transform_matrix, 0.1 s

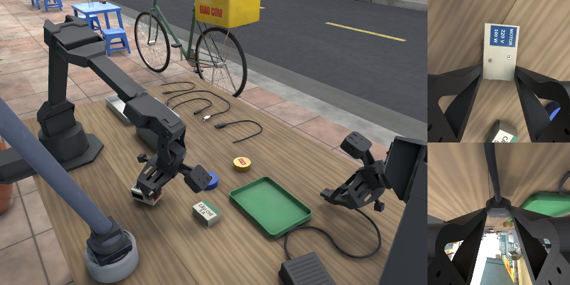R 479 -195 49, -3 67 -74, -100 -7 -2, 33. L 157 98 37, -14 31 -94, 90 44 1, 40. Camera -115 -482 577, 52 66 -54, 78 -63 -1
right matrix: 0.067 -0.997 -0.035 0.479 -0.735 -0.073 0.674 -0.195 -0.675 -0.020 -0.738 0.049; gripper: 0.033
left matrix: -0.417 0.897 -0.144 0.157 0.842 0.442 0.311 0.098 0.342 0.008 -0.940 0.037; gripper: 0.040

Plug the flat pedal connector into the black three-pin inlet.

right matrix: 0.094 -0.994 -0.054 0.465 -0.730 -0.106 0.675 -0.182 -0.677 -0.024 -0.736 0.094; gripper: 0.029
left matrix: -0.567 0.801 -0.192 0.159 0.753 0.599 0.274 0.103 0.335 0.011 -0.942 0.043; gripper: 0.035
